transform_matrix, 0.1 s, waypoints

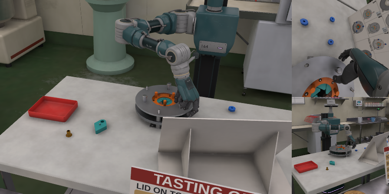R 537 -54 82, -16 -27 -95, 48 82 -32, 61, tips 15 9 124, 24 84 125, 6 85 125, -10 40 66, -22 39 60. Base. Camera 1511 37 718, -83 -21 -52, -26 97 2
matrix: -0.864 0.477 -0.162 0.537 0.503 0.820 -0.271 -0.054 0.004 -0.316 -0.949 0.082; gripper: 0.061; thumb: 0.015 0.009 0.124; index: 0.024 0.084 0.125; middle: 0.006 0.085 0.125; ring: -0.010 0.040 0.066; little: -0.022 0.039 0.060
base: 0.000 0.000 0.000

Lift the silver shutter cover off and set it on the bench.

matrix: -0.866 0.475 -0.154 0.537 0.499 0.822 -0.275 -0.054 -0.004 -0.315 -0.949 0.082; gripper: 0.052; thumb: 0.015 0.014 0.124; index: 0.024 0.079 0.125; middle: 0.006 0.080 0.125; ring: -0.010 0.040 0.067; little: -0.020 0.039 0.060
